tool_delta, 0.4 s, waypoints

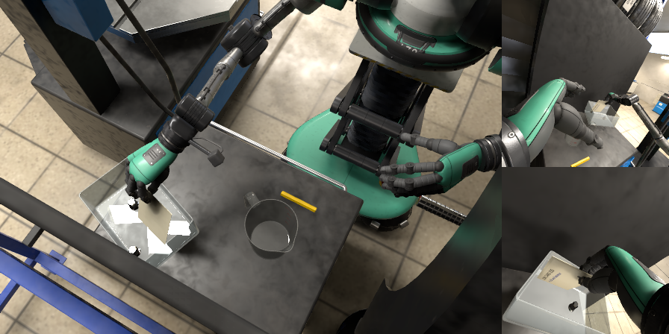R -251 895 317, -29 92 -27, -70 -39 -60, 0, tips 15 42 125, 24 51 125, 4 54 125, -11 44 119, -27 51 109. L 251 729 333, -84 39 37, 51 36 78, 96, tips 15 12 123, 21 -106 124, 4 -106 125, -13 -107 122, -28 -104 102. Camera 1826, -2 92 39, 100 3 0

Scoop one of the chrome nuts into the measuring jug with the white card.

R503451508541506491500t503537479i495478487m501489494r500500500l500501500 L500500500
